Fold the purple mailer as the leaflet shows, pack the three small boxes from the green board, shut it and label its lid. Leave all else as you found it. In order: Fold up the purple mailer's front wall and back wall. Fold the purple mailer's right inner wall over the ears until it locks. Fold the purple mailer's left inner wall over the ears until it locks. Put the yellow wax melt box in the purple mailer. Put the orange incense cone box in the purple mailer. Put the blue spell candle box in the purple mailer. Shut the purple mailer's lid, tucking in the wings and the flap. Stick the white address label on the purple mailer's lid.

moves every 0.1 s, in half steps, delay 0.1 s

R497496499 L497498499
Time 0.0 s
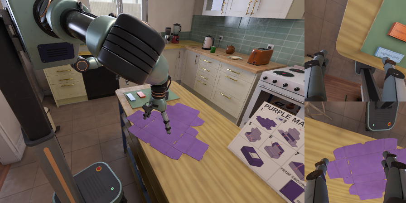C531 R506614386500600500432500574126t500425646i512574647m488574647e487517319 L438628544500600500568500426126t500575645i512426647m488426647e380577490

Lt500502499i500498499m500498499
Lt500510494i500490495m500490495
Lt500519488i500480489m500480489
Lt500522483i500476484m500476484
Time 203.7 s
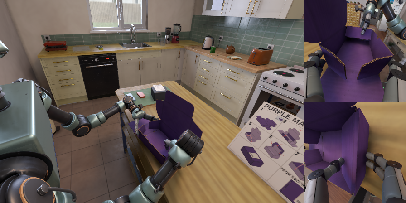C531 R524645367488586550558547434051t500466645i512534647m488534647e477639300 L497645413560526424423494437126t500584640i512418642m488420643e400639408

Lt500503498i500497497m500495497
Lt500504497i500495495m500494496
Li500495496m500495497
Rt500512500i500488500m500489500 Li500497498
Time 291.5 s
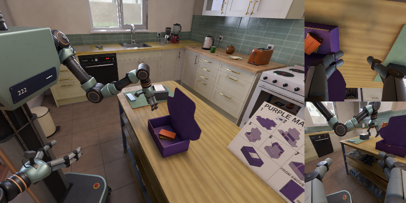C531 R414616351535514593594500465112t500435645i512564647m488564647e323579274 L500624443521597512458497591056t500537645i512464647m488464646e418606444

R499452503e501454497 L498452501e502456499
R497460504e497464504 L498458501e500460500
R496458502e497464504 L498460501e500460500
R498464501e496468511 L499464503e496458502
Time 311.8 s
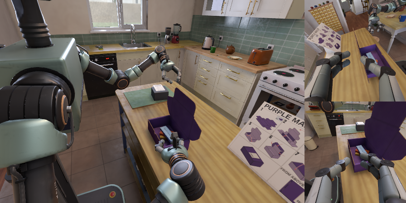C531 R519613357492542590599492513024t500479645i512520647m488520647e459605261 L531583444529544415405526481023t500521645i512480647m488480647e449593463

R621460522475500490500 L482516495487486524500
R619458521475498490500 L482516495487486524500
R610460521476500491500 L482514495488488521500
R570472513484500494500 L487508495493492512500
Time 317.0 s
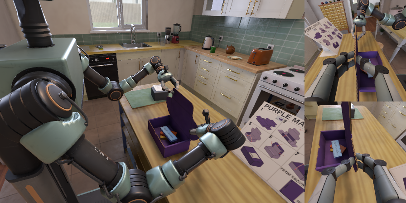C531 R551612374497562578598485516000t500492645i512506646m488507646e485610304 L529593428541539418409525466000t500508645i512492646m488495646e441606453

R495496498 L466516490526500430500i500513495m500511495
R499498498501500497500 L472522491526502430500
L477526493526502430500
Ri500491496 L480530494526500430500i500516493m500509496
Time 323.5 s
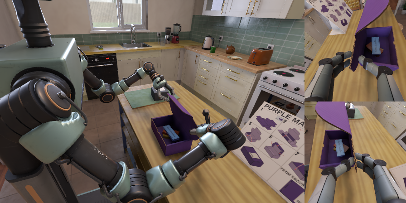C531 R551612374496563578598487516000t500492645i512506646m488507646e485610305 L528612443555559440417529452013t500515646i512485647m488485647e427612455

Lt500494500i500506500m500505500
Lt500494500i500506500m500506500
Lt500495500i500506500m500506500
Lt500497499i500503499m500502499
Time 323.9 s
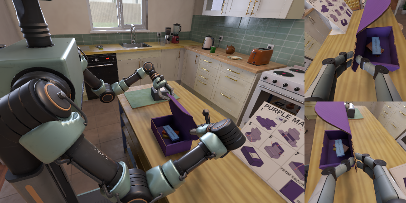C531 R551612374496563578598487516000t500492645i512506646m488507646e485610305 L528612443555559440417529452001t500509646i512491647m488491647e427612455

Lt500492496i500507497m500506497
Lt500487492i500511494m500510494
Lt500485492i500512494m500511495
Lt500485492i500513494m500512495
Lm500511495
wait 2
R486500498504518503500 L488498494492484506500
R475502499507536506500 L481500489484470512500
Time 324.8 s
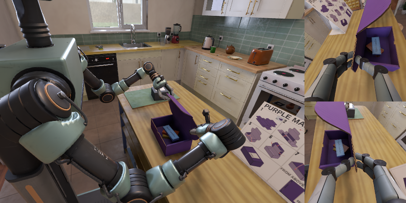C531 R551612374496563578598487516000t500492645i512506646m488507646e485610305 L528612443555559440417529452000t500507645i512492647m488492646e427612455

R466502498510544506500 L476502483481462516500
R467502500511544508500 L478502482480464514500
R469504506512544512500 L483502477476464514500
R472504511514540515500 L486504476475464512500t500487494i500511495m500514494
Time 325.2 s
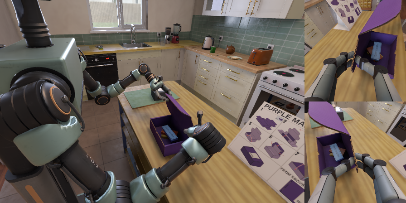C531 R546613373516559579599491487000t500492644i512506646m488508646e473616299 L524613441563558447429514431000t500506644i512493646m488491647e419616453

R472506516517538516500 L487506473471464509500
R473506517520536519500 L488506470470464507500
R473506517523534520500 L487506468469466506500
R475506518525534519500 L489508468470466501500
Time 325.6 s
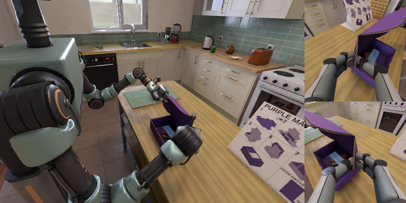C531 R541614375532553579591505460000t500492644i512508647m488508646e460621300 L521614437572553455449495414000t500506645i512493646m488490647e411620447

R476508520525534515500 L493508470470466497500
R477508522528532511500 L494508469470466492500
R480508523532528511500 L496510469469468490500
R480510523534524510500 L498510468469470490500
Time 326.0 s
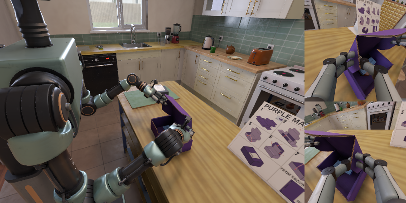C531 R537615378546543578578523441000t500490645i512508647m488508646e444624307 L520615432583543464471477407000t500508646i512492646m488491646e402624434

R486508518523514507500 L500508476479482492500
Ri500486494
R498502510506496504500 Lt500483491m500517494
hold
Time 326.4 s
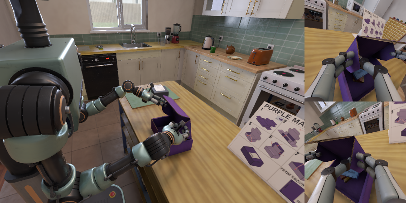C531 R535615380556533576568534435004t500490646i512510647m488512647e432624313 L519615429590534473485467407003t500509646i512490647m488487647e397624420

hold
R485516505508494489500 L487516482498504486500
R472530502513494476500 L475530476500504471500
R465538497517496470500 L467540473503504465500
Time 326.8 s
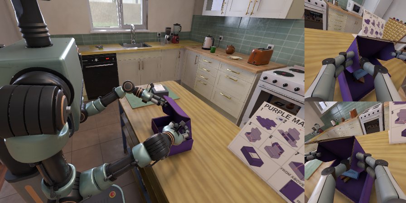C531 R535616380556530577570533436005t500490646i512510647m488512647e430624312 L519616429591531474484468407003t500509646i512490647m488487648e395624418

R465540497516496468500 L469542477505504464500
R472544498514496469500 L474544482507502468500
R479546501510498469500 L480548485508502470500
R483546501508498470500 L485548487510502471500
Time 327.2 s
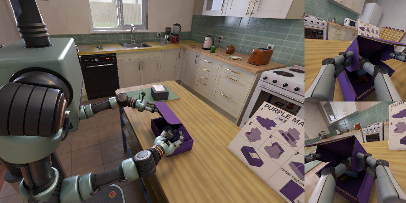C531 R529623377562509578575521438005t500490646i512511647m488513648e417621308 L512623426597509477479479404004t500508646i512489647m488486648e382622412

R485548501505500469500 L487550491514502473500
R488538499503500474500 L488540494512502479500
R494522501 L494524496506502488500
hold
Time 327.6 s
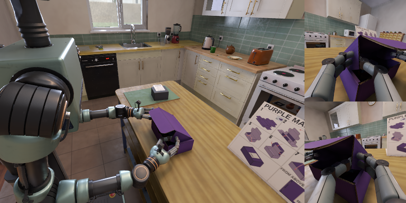C531 R526631376564493576576507436003t500491645i512511647m488512647e414620307 L509631425598493479479493403003t500508645i512490647m488486648e379621410

R498500505500496500500
hold
hold
hold
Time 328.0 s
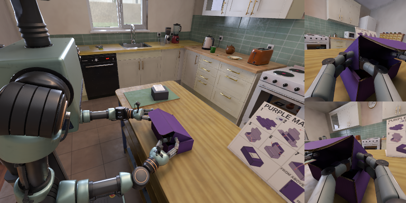C531 R526632376565491576576506436003t500491645i512510647m488511647e415620307 L509632425597491479479494402002t500508645i512490647m488486648e379621410

R503496501492496502500t500508496i500491497m500492497 L500504496504502503500t500485492i500515494
R507492497481496502500t500501500i500499500m500499500 L500504496507498506500
R508488494478498504500t500499500i500501500m500501500 L498504496509498505500
R510488493479500503500t500497500i500503500m500503500 L498504496509498505500
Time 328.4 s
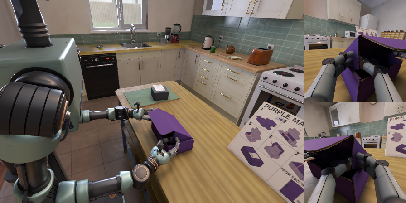C531 R527631376564498577577502436004t500490645i512510647m488512648e415620306 L509632425598493481481497402002t500508646i512490647m488488648e379621409

R507492497487500502500t500496500i500504500m500504500
R504496498494500501500t500492500i500507500m500507500
Rt500483500i500514500m500513500
Rt500473498i500521499m500520499 Li500512495m500513494
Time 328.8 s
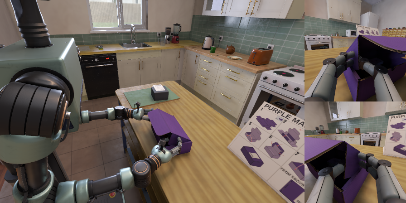C531 R528630375564505576576498436017t500483646i512516647m488517647e415621305 L509632424598495482482499402000t500508645i512492647m488490647e379620408

R498498501t500477499i500521500m500521499
R493498499t500487500m500514499
R476498491t500496501
R457496480
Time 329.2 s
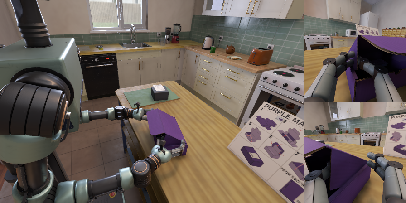C531 R527630375564505576577498436062t500459645i512538647m488538647e415620305 L509632424598495482482499402000t500507645i512492647m488491647e378620408

R451494466497496499500t500501500
R458490454496488500500
R480484448490478502500
R497480448487468504500
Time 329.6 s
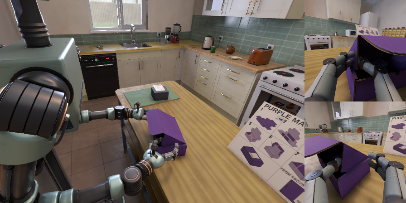C531 R518629367560508580580497440063t500459645i512539647m488539646e409617294 L509632424598495482481499402000t500507645i512492647m488491647e379620408

R509474454482460504500
R512466465479456503500
R514454478476450505500
R513446496476448505500
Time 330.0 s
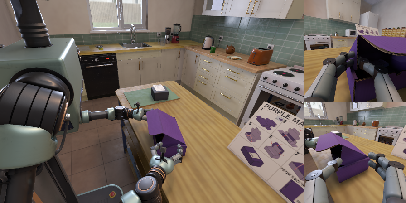C531 R519623358533521592594493467063t500459645i512539647m488539646e430609264 L509632424598495482481500402000t500507645i512492647m488491647e379620408

R517440512476448505500
R517442525476450505500
R514448540476452505500
R509462565478458506500
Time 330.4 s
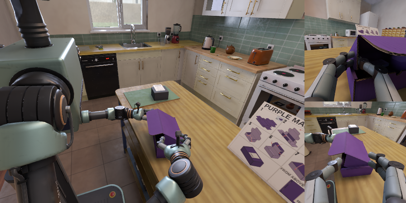C531 R522612361498538593600494505063t500459645i512539647m488539646e455607263 L509632424598495482482500402000t500507645i512492647m488491647e378620408

R505474584482462504500
R500486598486470502500
R496498595487476502500
R491512584492486502500 Lt500486493i500513494m500512495
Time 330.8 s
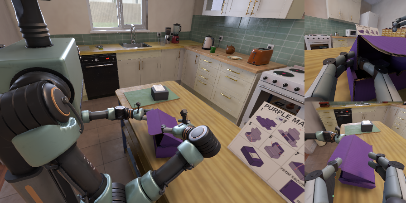C531 R523608379474548584596499530063t500459645i512539647m488539646e472617298 L509632424598495482482499402000t500507645i512492647m488491647e378620408

R492524566496494500500
R492530544
R496530524
R498530510
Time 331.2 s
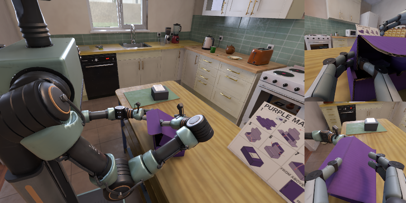C531 R521613391470550581594501534063t500459645i512539647m488539646e471617319 L509632424598495482482499402000t500507645i512492647m488491647e378620408

R498526501
R499516498
hold
Rt500503500
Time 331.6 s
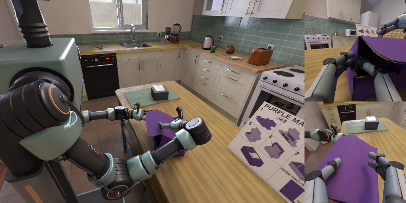C531 R521617392470550581594501534066t500457645i512539647m488539646e470618320 L509633424598496482482499402000t500507645i512492646m488491647e378620408

Rt500504500
R497500499
R495480498499504498500t500505500
R489466496501510497500
R477470493501520497500
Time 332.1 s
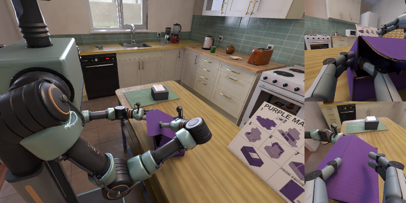C531 R521615392470550581594502534063t500459645i512539647m488539646e470618320 L509632424598495482482499402000t500507645i512492646m488491647e378620408

R464486490501528497500t500499500
R458494491499534498500t500498500
R463496491500532500500
R478498495
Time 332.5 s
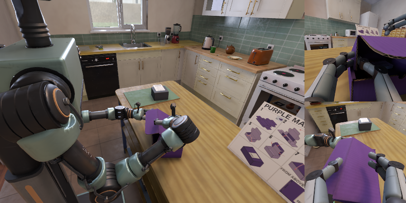C531 R516612390487550585599500515062t500460645i512539647m488539646e458622318 L509632424598495481481499402000t500507645i512492646m488491647e378620408

hold
R500500500500500500500
hold
hold
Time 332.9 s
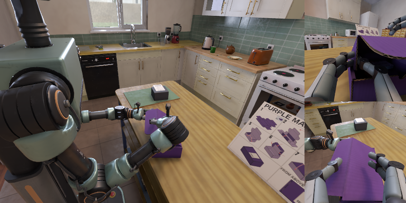C531 R513612390493550586600501507063t500460645i512539647m488539646e452623318 L509632424598495481481499402000t500507645i512492646m488491647e378620408

R483506497503502496500
R472514493505504496500
R475520494504506498500
R488520497502504499500
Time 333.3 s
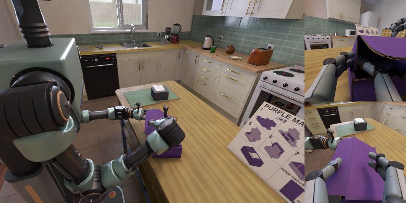C531 R511613389496549587600499506063t500460645i512539647m488539646e447624317 L509632424598496481481499402000t500507645i512492646m488491647e378620408

R496522500
R498522501
hold
R497504499
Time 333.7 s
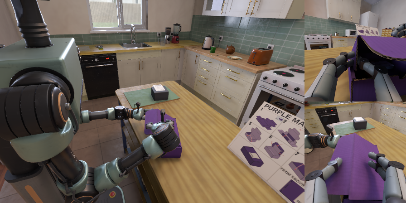C531 R509618389497548588600499504063t500459645i512539647m488539646e443624316 L509632424598496481481499402000t500507645i512492646m488491647e378620408

hold
hold
L497496499500504500500t500493497i500507497m500505498
L497494499500508500500t500501500i500501500m500501500
L498494501500510500500t500502500i500499500m500499500
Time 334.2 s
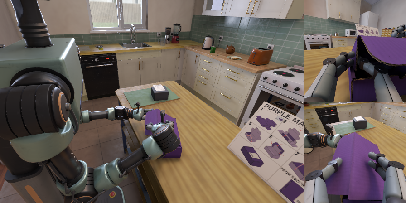C531 R509619389497548588600499504063t500459645i512539647m488539646e442624316 L509632424598496481481499402000t500507645i512492646m488491647e378620409

Rt500499501 L498494501500510500500t500502500i500497500m500497500
Lt500503500i500496500m500496500
Lt500508500i500492500m500493500
L499498498t500510500i500491500m500491500
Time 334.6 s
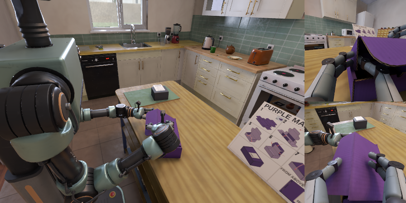C531 R509619389497548587600499504064t500459646i512539647m488539646e442624316 L509632424597496475475499403005t500511646i512489647m488488647e379621413

hold
Rt500501500
Li500498500
Rt500501499 L487494502500506500500t500501500m500500499
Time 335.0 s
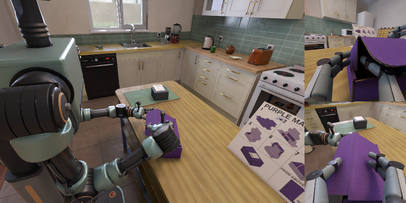C531 R509619389497548587600499504064t500458646i512539647m488539646e442624316 L509632424597496475475499403022t500520646i512481647m488480647e379621413

L471490505500516500500
L455490513500526500500
L448494520499528498500
L452498534499530498500
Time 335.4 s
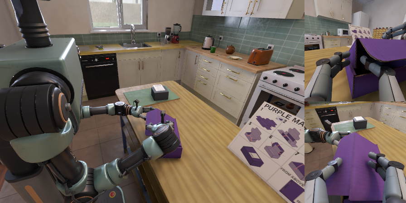C531 R509619389497548588600499504063t500459645i512539647m488539646e442624316 L504630425594496465465499406024t500521646i512480647m488480646e375620422

L462500551500530500500
L478498551502522499500
L491498527500510500500
hold
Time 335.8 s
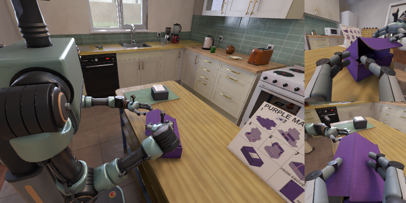C531 R509619389497548587600499504063t500459645i512539647m488539646e442624316 L496630434585496447447499415024t500521646i512480647m488480646e372616444

hold
hold
hold
Rt500500501
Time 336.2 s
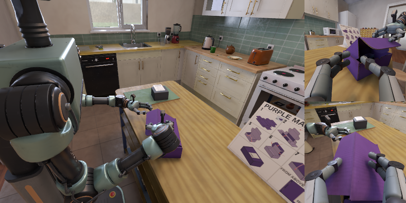C531 R509619389497548587600499504063t500459645i512539647m488539646e442624316 L496630435584496446446499416024t500521646i512480647m488480646e372616445

hold
L499498498
hold
hold
L520492524497510521500
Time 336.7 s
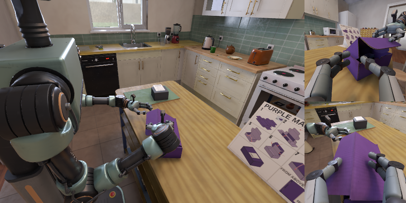C531 R509619389497548587600499504063t500459646i512539647m488539646e442624316 L496630435584496446446499416024t500521646i512480647m488480646e372616445

L544486546495518545500
Rt500500499 L564484547496522557500
L576490530495522560500
L589494511495520560500
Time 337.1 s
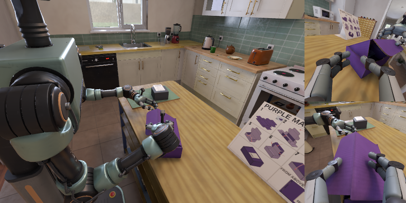C531 R509619389497548587600499504063t500459646i512539647m488539646e442624316 L506629442574519436439479424024t500521646i512480647m488480646e383615456

L596498496494520558500
L598496491495520555500
Rt500501500 L594496493495520555500
L580498486496518548500
